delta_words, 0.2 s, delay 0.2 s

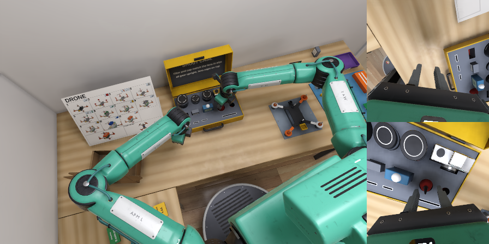R 126 1006 541, -4 100 5, 72 0 70, 43. L -76 946 340, 0 100 0, 27 0 96, 32. Base. Camera 1097, -7 91 40, 100 8 0

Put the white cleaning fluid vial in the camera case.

R right 77 up 44 away 40 cw 6 open 3 L right 0 tipaway 0 B500500500
